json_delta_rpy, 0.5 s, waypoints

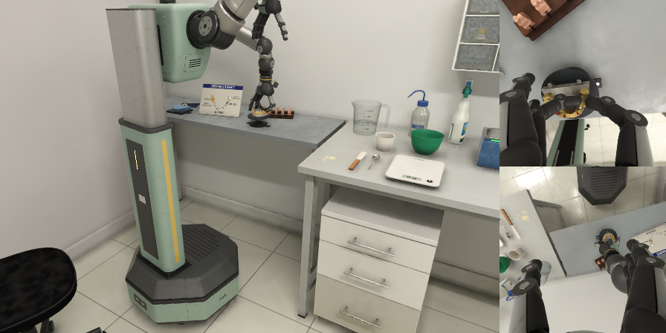R 384 -234 1227, 0 -1 -100, 0 100 -1, 126, tips 0 -75 145, 23 74 147, 0 74 147, -23 74 147. L 492 -114 863, 0 5 -100, -6 -100 -5, 4, tips 0 12 129, 23 -78 145, 0 -9 131, -23 -78 145. Base. Camera -854 -1210 1350, 68 61 -41, 66 -75 -1

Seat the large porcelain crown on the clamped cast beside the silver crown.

{"right": {"position": {"x": 0.1, "y": 0.0, "z": 0.1}, "rotation": {"roll": -0.1, "pitch": 0.0, "yaw": 0.0}}, "left": {"position": {"x": 1.0, "y": 0.0, "z": -0.4}, "rotation": {"roll": 0.0, "pitch": 0.0, "yaw": 0.1}, "grip": 0.06, "thumb": {"thumb_x": 0.0, "thumb_y": 2.4, "thumb_z": 0.2}, "index": {"index_x": 0.0, "index_y": 0.4, "index_z": 0.2}, "middle": {"middle_x": 0.0, "middle_y": -2.3, "middle_z": 0.1}, "ring": {"ring_x": 0.0, "ring_y": 0.3, "ring_z": 0.2}}, "base": {"forward": 0.0, "left": 0.1, "turn_left": 0.0}}
